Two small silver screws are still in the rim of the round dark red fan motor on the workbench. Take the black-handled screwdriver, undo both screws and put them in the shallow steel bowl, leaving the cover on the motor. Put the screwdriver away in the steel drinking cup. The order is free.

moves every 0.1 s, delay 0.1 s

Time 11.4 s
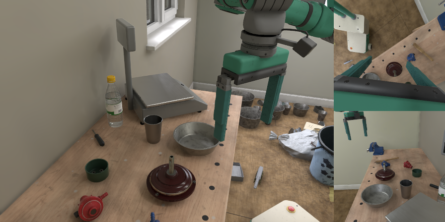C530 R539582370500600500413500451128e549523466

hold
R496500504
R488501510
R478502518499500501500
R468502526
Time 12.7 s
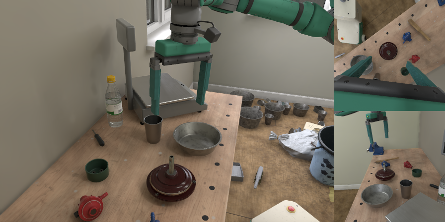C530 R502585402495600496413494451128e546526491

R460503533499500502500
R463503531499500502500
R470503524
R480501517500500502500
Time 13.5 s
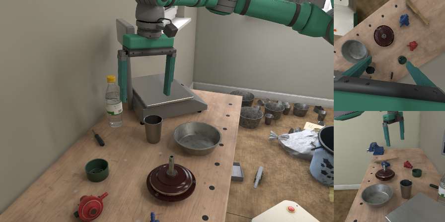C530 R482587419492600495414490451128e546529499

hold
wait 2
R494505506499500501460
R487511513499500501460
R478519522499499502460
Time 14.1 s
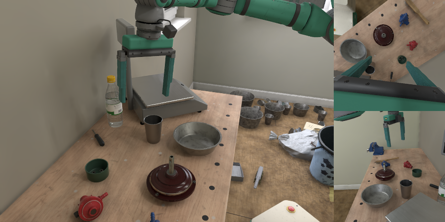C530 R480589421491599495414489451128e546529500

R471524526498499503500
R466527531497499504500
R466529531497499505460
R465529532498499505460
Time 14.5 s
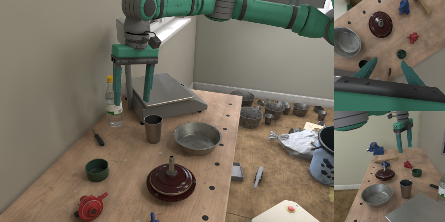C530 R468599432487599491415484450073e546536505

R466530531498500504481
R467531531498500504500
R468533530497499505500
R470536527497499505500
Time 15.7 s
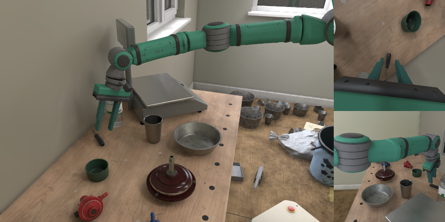C530 R436645462472594481420466450042e547566509

R498503501500500501500
hold
R500500501
hold
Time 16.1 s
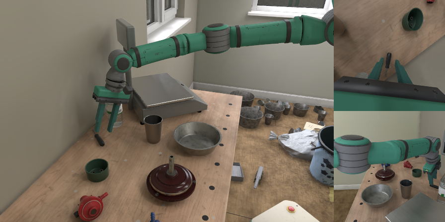C530 R435646463471594481421465450042e547567508

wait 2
R498509497501500499486
R495519495
R495523493501500499500
R495521495
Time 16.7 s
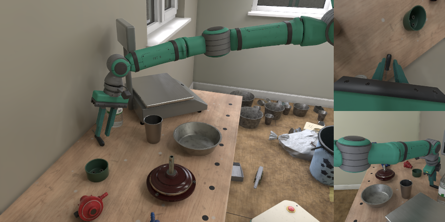C530 R434652461472594482421467449028e546569502

R496517496
R497514499
R498508501
R500502500500500500500
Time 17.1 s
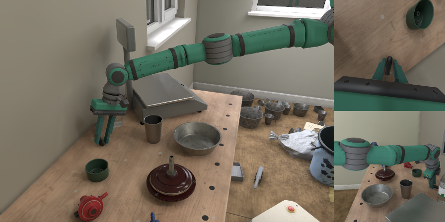C530 R433658460472595483420467449028e546573492

R500502500
R500502499
hold
R500502499500500500496
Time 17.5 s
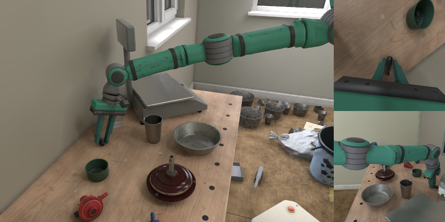C530 R433658460473595483420468449028e546573490

hold
R500501499500500500496
hold
R500500500500500500496
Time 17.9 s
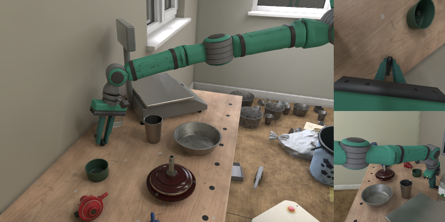C530 R433659460473595483420468449020e546573489

R499500499
hold
R501497499
R503494500500500500496
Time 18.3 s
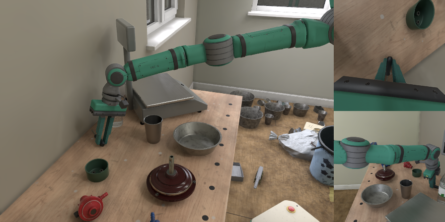C530 R433659460473595483420468449019e546573488

R505490500499501500500
R507489499499505499500
R509490497498515497500
R510493490496524494500
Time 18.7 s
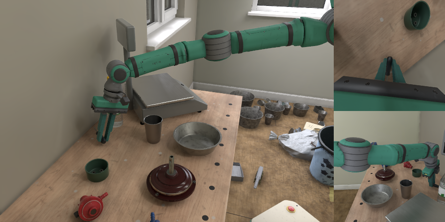C530 R435655460473595484417468455019e546571498

R511495489496530493500
R511496489496533492500
R511496491495535492500
R511496489495536492500
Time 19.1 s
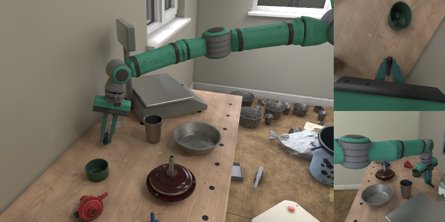C530 R439653454477597489403476498019e545569497

R512496489495536492500
R512497486495535493500
R512498488496535493500
R513498487497535493500
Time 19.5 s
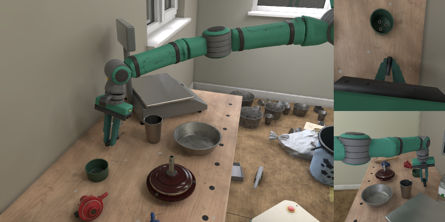C530 R444652450482598492414488549019e545567494

R513499487497536494500
R513499488497536495500
R514500488497536495500
R515501487498536495500
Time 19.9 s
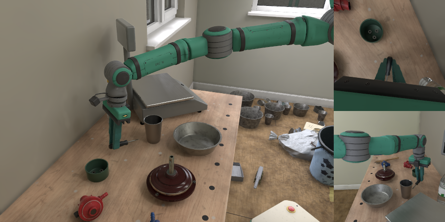C530 R450651445487599496450498586019e545566490

R514503488499536495500
R514503488499536495500e501505491
R515503488499536496500
R515503490500536496500
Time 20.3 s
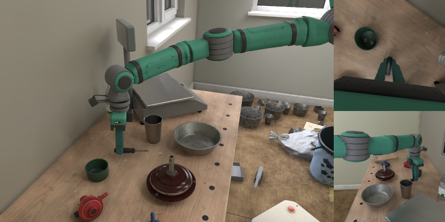C530 R456653439493600498500502600019e545567487

R515504491500536496500
R514505491500535496500
R512505493500530497500
R510505494500524497500
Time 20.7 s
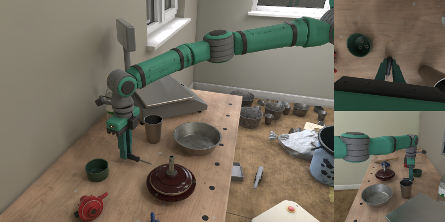C530 R462654435498600500550501587019e545568484

R506507497500515498500
R503508497499506499500
R501506499
R500503500500500500500
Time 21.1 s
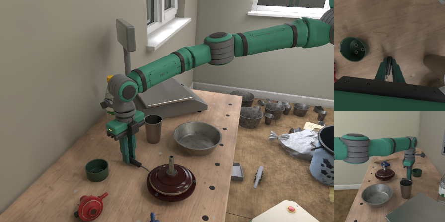C530 R464658433500600500565500576019e545570483

hold
hold
hold
R501500499
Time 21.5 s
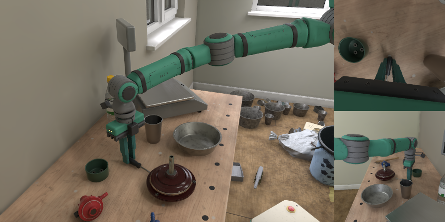C530 R464658433500600500565500576019e545571483

hold
R500500500500500500509
hold
R500501500
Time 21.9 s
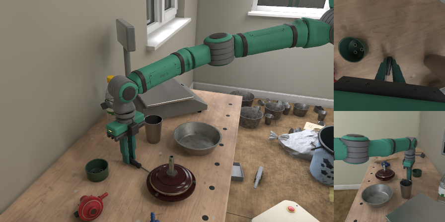C530 R464658433500600500565500576019e545571483

R500503500
R500504500
R500505500
R500506500
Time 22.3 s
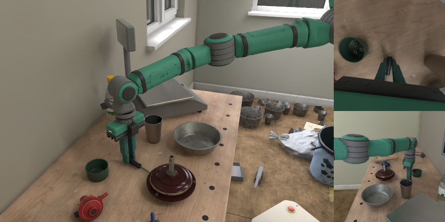C530 R464658433500600500565500576019e545571482

hold
hold
R500503500500501501506
R500501500500501501510
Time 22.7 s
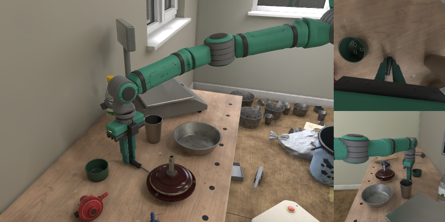C530 R464658433501600500565499576019e545571482

R500500500500500500500
hold
hold
R500500500
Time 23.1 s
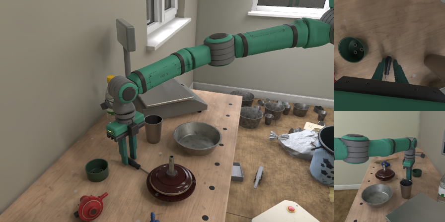C530 R464659433500600500565499576029e545571482

R499501500502500498500
R499502499505500496500
R498503497506500496500
R500502499505500497500
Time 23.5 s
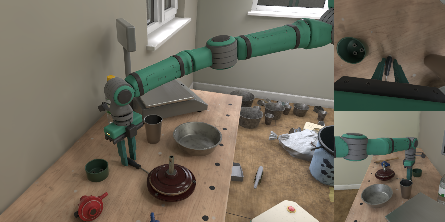C530 R463659433504600505565494576029e546571474

R502500500503500498500e512501455
Re507500476
hold
hold
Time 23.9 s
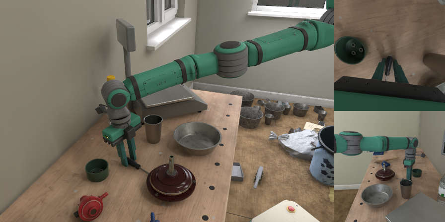C530 R464659433507599508565490575029e550571456

R500500500
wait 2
R500500500
R500500500500500500496
hold
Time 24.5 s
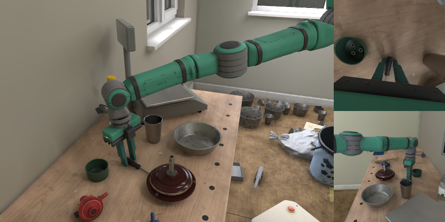C530 R464660433507599508565489575029e550571456

R500500500500500500496
hold
R500500500500500500496
hold
hold
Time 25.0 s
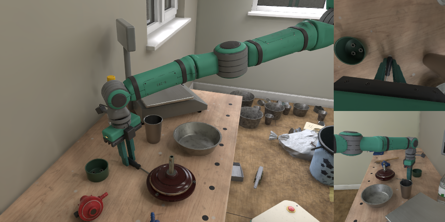C530 R464660433507599508565489575020e550571456

hold
R499500499499500501496e496500513
R499499496497499502500
R503498495496498503500
R508497494495498504500
R508496493494499504500
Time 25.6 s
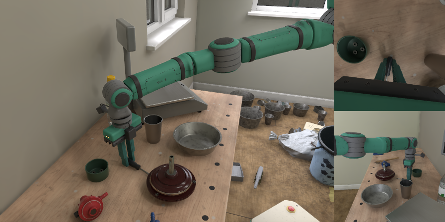C530 R464659432504600506564493577020e547571470

R505497496495499502500
R502498498
hold
hold
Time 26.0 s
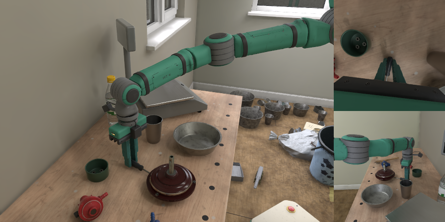C530 R466658429500600500563500578020e545571483

R500493500
R500485500
R501480500
R502480499
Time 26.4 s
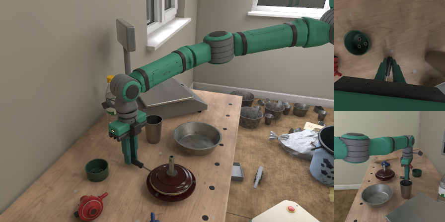C530 R466655429500600500563500578020e545569484

R504479498
R505479496
R506480495
R507482495500500499506
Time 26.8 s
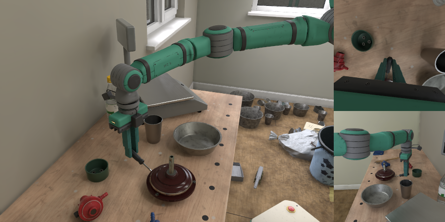C530 R468646428499600500563500578019e544565487

R507483495500500499506
R506485495499500499506
R504491497
R503496498
